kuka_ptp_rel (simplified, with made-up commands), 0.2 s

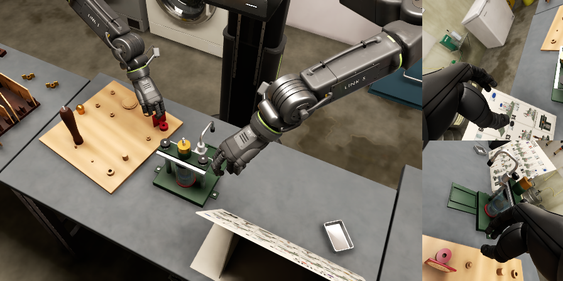R joints 82 55 -121 124 40 -29 33, 384 -116 140, 0 0 -100, 50 87 0, 17, tips 13 25 104, 20 55 105, 5 55 106, -8 34 56, -18 33 50. L joints 114 54 -123 101 100 -37 3, 558 204 321, 0 0 -100, -76 65 0, 50, tips 12 -8 104, 20 -70 106, 5 -71 105, -8 -34 56, -18 -33 50. Torso joints 805. Base. Camera 964 340 985, -53 -25 -81, -45 89 2

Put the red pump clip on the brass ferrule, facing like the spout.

R: PTP_REL {A1 -3.92, A2 2.78, A3 -1.76, A4 -0.17, A5 -4.44, A6 3.52, A7 -3.04}
R: GRIP(18.1)
L: PTP_REL {A1 -0.05, A2 -0.02, A3 0.02, A4 -0.08, A5 0.06, A6 0.00, A7 -0.09}
L: GRIP(49.6)
